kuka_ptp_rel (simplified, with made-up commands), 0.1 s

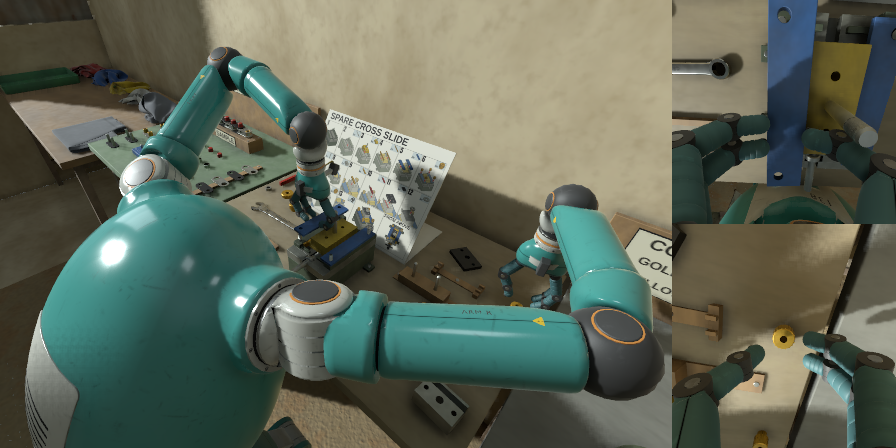R joints 102 88 -70 90 -81 90 -78, 536 -398 898, 0 0 -100, 25 -97 0, 35, tips 0 -27 146, 12 25 146, -12 25 146. L joints 145 55 -89 128 -66 77 9, 344 41 962, 6 1 -100, 0 -100 -1, 26, tips 0 24 130, 12 -20 130, -12 -20 130. Torso joints 378. Base. Camera -96 -437 1453, 58 54 -61, 69 -72 2

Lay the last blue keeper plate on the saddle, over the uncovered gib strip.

R: PTP_REL {A1 0.00, A2 0.03, A3 0.01, A4 0.05, A5 0.00, A6 0.00, A7 0.03}
L: PTP_REL {A1 -0.14, A2 0.85, A3 0.09, A4 1.10, A5 -0.93, A6 -0.89, A7 0.55}
L: GRIP(11.2)
